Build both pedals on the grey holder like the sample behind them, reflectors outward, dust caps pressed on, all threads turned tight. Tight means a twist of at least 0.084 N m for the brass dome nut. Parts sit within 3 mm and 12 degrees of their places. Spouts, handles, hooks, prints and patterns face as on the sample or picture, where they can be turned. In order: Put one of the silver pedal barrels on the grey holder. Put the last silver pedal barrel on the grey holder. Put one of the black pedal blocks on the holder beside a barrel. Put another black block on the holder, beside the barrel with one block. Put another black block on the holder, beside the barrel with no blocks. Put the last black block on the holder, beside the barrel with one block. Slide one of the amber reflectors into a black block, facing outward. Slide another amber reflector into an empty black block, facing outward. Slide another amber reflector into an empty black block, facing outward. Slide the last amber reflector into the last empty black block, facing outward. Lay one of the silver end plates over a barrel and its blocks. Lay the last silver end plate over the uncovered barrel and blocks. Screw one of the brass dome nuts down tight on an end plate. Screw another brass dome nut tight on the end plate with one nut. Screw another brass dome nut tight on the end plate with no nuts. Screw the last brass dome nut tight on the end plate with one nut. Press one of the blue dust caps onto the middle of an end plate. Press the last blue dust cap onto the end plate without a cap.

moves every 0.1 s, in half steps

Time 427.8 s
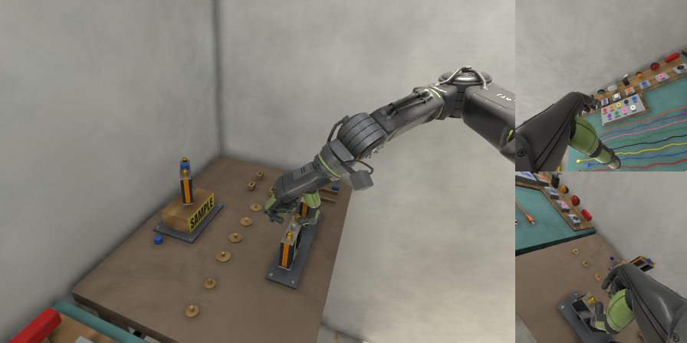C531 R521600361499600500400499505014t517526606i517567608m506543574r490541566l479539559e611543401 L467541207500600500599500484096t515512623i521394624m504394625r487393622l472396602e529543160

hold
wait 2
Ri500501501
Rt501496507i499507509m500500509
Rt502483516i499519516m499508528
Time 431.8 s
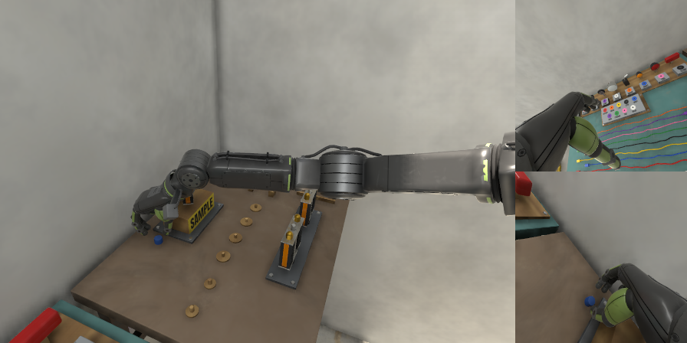C531 R443626383495599513401493511033t514523625i524571625m506571625r490540566l479539560e545574367 L467541207500600500599500484096t515512623i521394624m504394625r487393622l472396602e529543160

hold
hold
R504512501
R504526501
R504530498
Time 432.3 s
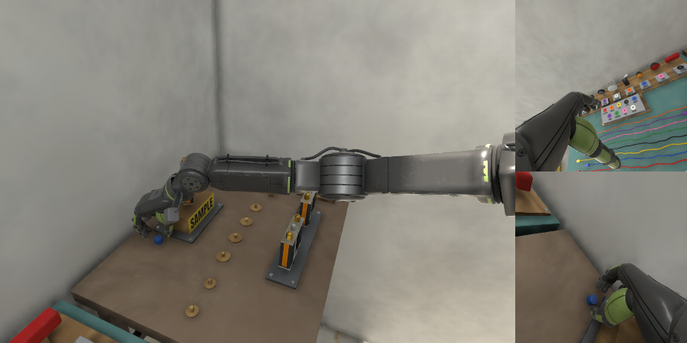C531 R443629383495599513401494511033t514523625i524571625m506571625r490540566l479539560e545575366 L467541207500600500599500484096t515512623i521394624m504394625r487393622l472396602e529543160

R503522497
R503510500
hold
R504498501
hold
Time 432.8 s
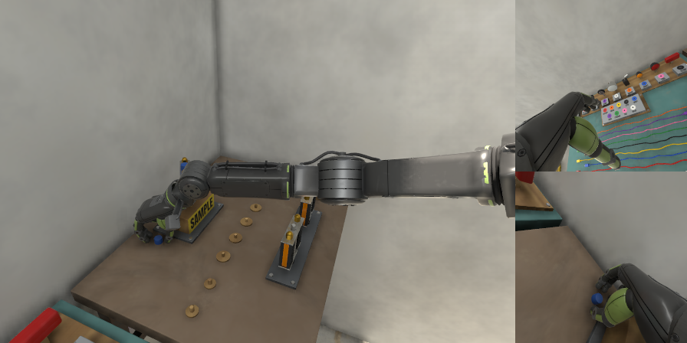C531 R443632383495599513401493511033t515523625i524571625m506571625r490540566l479539560e545576365 L467541207500600500599500484096t515512623i521394624m504394625r487393622l472396602e529543160

hold
Rt501499500
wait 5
Rt500505500i500495500m500495500
hold
Rt500505500i500495500m500495500
